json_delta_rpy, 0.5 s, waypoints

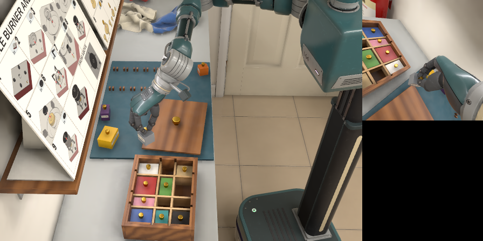R 585 -13 134, 2 1 -100, 97 22 2, 4, tips 15 38 124, 23 55 125, 7 59 126, -10 40 61, -20 38 56. Base. Camera 647 893 1043, -13 -70 -70, -98 19 0

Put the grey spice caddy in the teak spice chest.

{"arm": {"position": {"x": -34.9, "y": 76.9, "z": 6.9}, "rotation": {"roll": -0.1, "pitch": -0.3, "yaw": -32.7}, "grip": 0.00, "thumb": {"thumb_x": 0.8, "thumb_y": 9.5, "thumb_z": -3.0}, "index": {"index_x": -1.1, "index_y": -3.7, "index_z": -1.2}, "middle": {"middle_x": -0.3, "middle_y": -5.8, "middle_z": -2.3}, "ring": {"ring_x": -0.2, "ring_y": 0.5, "ring_z": 0.3}, "little": {"little_x": 0.7, "little_y": -0.1, "little_z": 0.3}}}
